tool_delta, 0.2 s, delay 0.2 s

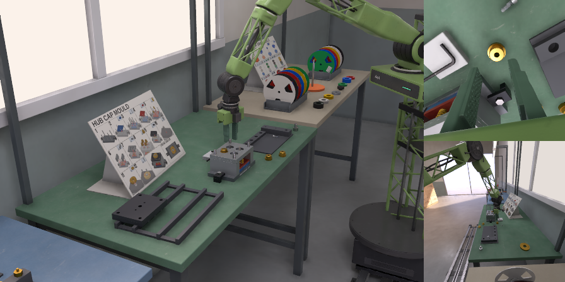R 66 731 1834, 0 100 0, 72 0 70, 37. Base. Camera 788, -1 37 93, 100 2 0

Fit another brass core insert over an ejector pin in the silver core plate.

R503504511500500497500 B500500500
